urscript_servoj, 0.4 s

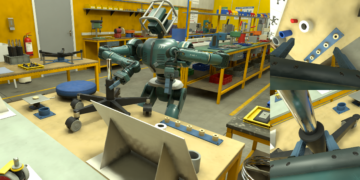R joints 92 10 -101 95 33 -102 -70, 570 -52 194, 79 -38 -48, -43 -91 0, 49. L joints 92 60 -82 108 76 -89 -28, 504 300 208, 34 9 -94, -90 -25 -35, 110. Torso joints 290. Base. Camera 1502 742 556, -80 -52 -30, -55 84 1
servoj([1.6039, 0.1799, -1.7693, 1.6647, 0.5845, -1.7758, -1.2304]) # right
rq_move(141) # right
servoj([1.6132, 1.0518, -1.4360, 1.8830, 1.3295, -1.5590, -0.4833]) # left
rq_move(1) # left
set_torso([0.290])
set_base([0.000, 0.000, 0.0000])

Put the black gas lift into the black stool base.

servoj([1.6015, 0.1821, -1.7660, 1.6640, 0.5870, -1.7718, -1.2307]) # right
rq_move(110) # right
set_base([0.000, 0.000, 0.0001])
